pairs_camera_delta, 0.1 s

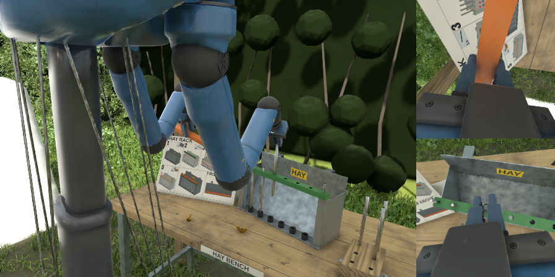R 278 15 1245, 31 55 77, 87 15 -46, 11. L -96 -26 1515, 8 86 51, -75 39 -54, 30. Base. Camera 687, 3 -97 -26

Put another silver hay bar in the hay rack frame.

R: position x=-1 y=+40 z=+10 grip=-11 | L: position x=+0 y=-1 z=-1 rotation rx=+0.1 ry=+0.0 rz=+0.0 grip=-30 | base forward=+0 left=+0 turn_left=+0.0
